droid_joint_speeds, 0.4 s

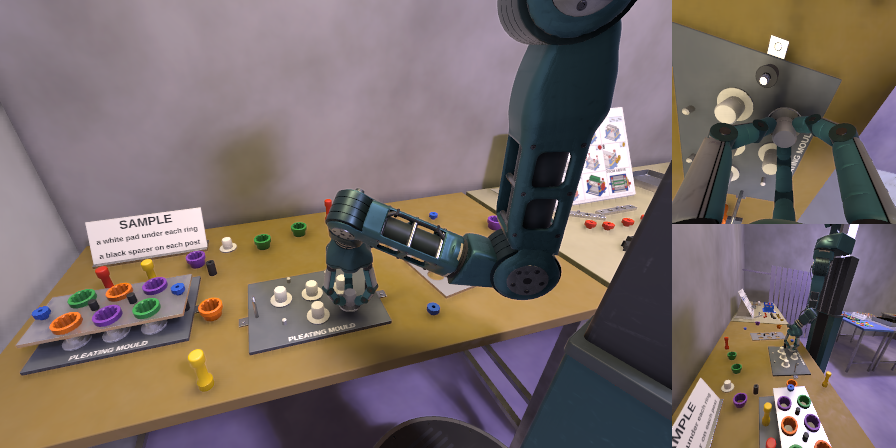R joints -45 -12 123 -39 -99 -113, 296 120 49, 0 0 -100, -85 53 0, 21, tips 0 -19 152, 17 10 151, -16 9 152. Torso joints 721. Base. Camera -123 413 511, 74 -47 -49, -55 -83 -3

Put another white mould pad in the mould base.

[0.00, -0.02, -0.08, 0.01, 0.07, 0.06, 0.95, 0.000, 0.000, 0.000, 0.000, 0.000, 0.000, 0.000, 0.000, 0.000, 0.000, 0.000, 0.000, 0.000]
